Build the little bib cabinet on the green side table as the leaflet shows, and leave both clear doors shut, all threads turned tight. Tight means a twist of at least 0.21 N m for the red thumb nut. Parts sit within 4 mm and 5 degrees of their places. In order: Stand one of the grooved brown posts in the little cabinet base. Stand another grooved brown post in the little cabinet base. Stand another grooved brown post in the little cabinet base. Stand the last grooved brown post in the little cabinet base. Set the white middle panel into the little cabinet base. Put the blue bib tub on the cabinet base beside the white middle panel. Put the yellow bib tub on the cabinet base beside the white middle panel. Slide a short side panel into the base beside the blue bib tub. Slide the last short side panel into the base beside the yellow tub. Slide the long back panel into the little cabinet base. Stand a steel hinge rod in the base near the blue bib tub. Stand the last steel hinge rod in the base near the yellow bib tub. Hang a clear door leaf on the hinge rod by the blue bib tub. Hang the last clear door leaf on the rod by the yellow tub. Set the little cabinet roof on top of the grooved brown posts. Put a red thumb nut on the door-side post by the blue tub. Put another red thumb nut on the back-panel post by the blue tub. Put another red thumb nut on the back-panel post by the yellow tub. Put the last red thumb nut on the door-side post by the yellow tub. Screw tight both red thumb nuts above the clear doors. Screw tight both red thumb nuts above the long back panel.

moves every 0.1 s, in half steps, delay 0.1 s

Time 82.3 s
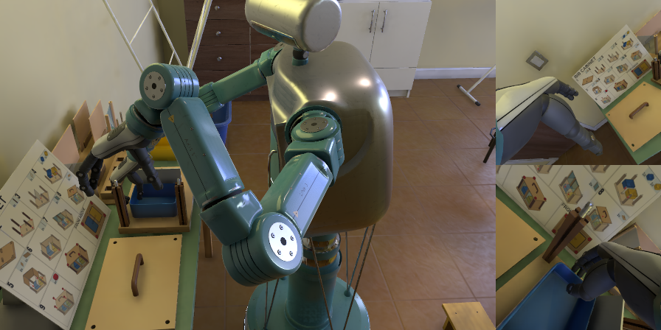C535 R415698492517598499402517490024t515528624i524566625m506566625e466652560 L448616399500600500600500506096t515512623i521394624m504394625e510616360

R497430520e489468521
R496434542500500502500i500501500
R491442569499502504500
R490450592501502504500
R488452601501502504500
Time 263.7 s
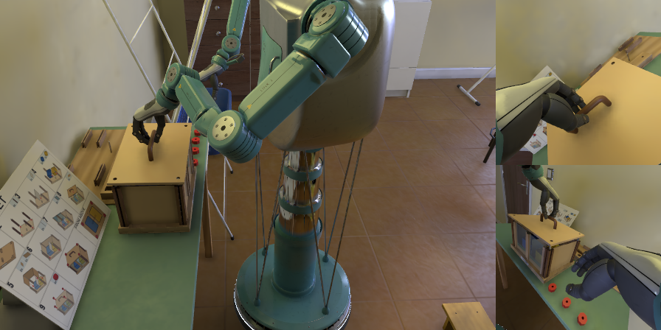C535 R463665581502589455409483462026t515526624i524567625m507567625e500573657 L432656509497600503600502505009t516464624i524441625m506440625e494617446

L499470520481500503500
L499474522481500503500
L499480518484500501500
hold
hold
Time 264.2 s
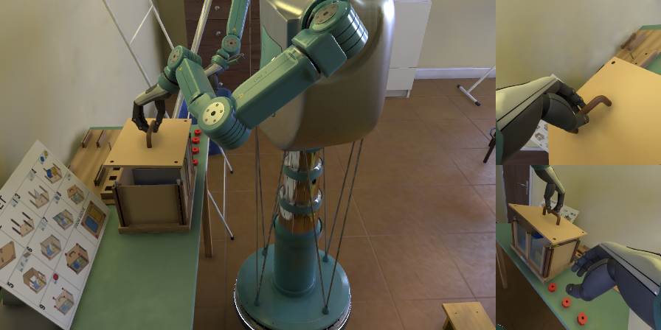C535 R463665582502589455409483462026t515526624i524567625m507567625e500573657 L432649513496599488600505504009t516464624i524441625m506440625e489613454

hold
L500498500
hold
hold
hold
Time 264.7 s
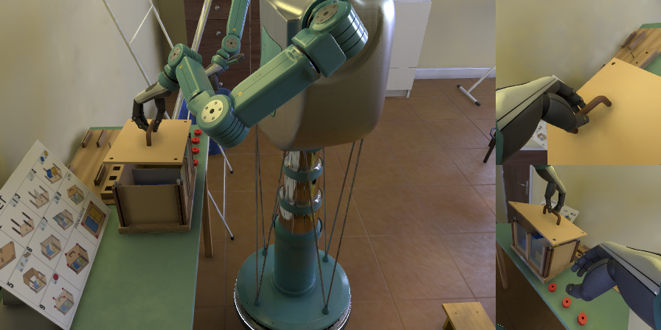C535 R463665582502589455409483462026t515526624i524567625m507567625e500573657 L432649513496599488600505504009t516464624i524441625m506440625e489613454

L500498500496500497500
L500498502492500497500
L499498504489500494500
L499498504489500494500
L500498502491500495500
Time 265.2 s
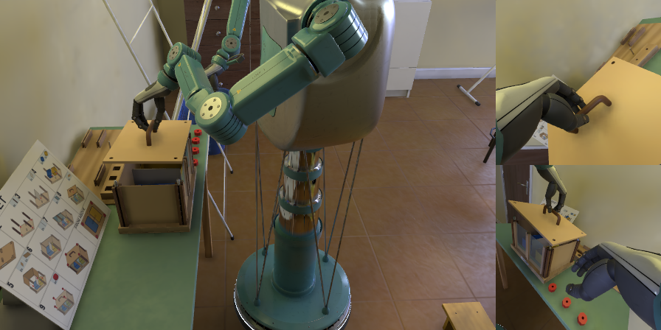C535 R463665582502589455409483462026t515526624i524567625m507567625e500573657 L432649513498599483600503504009t516464624i524441625m506440625e488612456

L502498502492500497500
hold
L500498500498500500500
hold
hold
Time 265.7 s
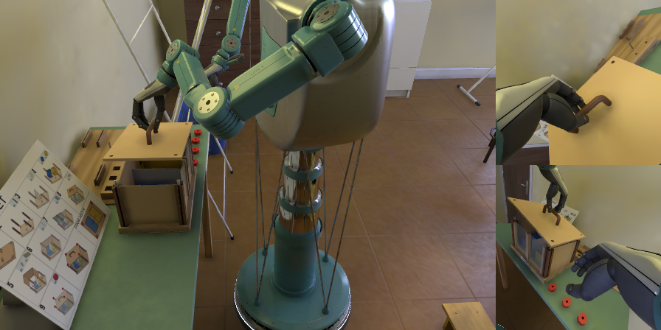C535 R463665582502589455409483462026t515526624i524567625m507567625e500573657 L432649514501597478600500504009t516464624i524441625m506440625e487611459

hold
hold
hold
L500504500500498500500
L500508500
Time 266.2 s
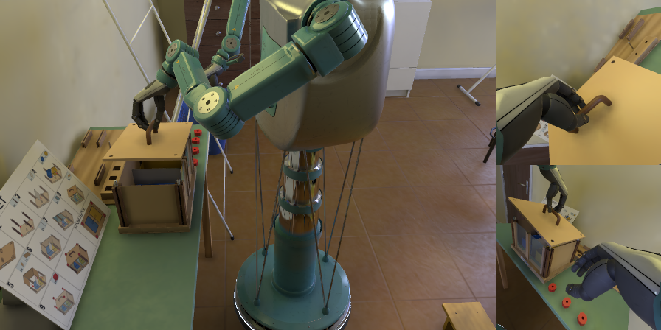C535 R463665582502589455409483462026t515526624i524567625m507567625e500573657 L432649514501597478600500504009t516464624i524441625m506440625e487611459

L502510500
L500508498t500486495m500506498
L501506496
L501502496
L501502494
